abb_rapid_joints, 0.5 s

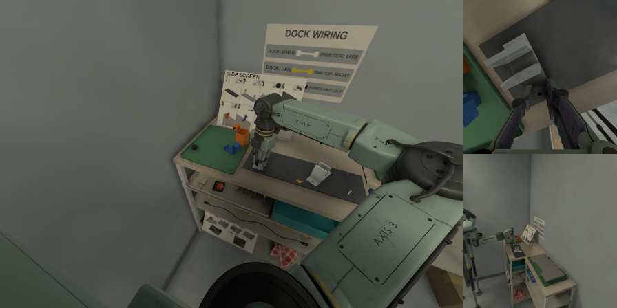R joints 42 109 -89 105 -71 86 90, 695 106 886, 0 0 -100, -46 -89 0, 25. Torso joints 610. Base. Head 23 42. Camera 232 33 1346, 68 29 -68, 39 -92 0
MoveAbsJ [41.8,109.3,-89.3,105.5,-71.1,85.6,90.3], vmax, fine, tool0;
g_MoveTo 25.0;
Set_torso [609.9];
Set_base [0.0,0.0,0.0];
Set_head [23.2,42.5];

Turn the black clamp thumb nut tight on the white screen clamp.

MoveAbsJ [41.9,109.2,-89.0,105.4,-71.1,85.8,147.5], vmax, fine, tool0;
g_MoveTo 18.6;
Set_base [-0.1,-0.2,0.0];
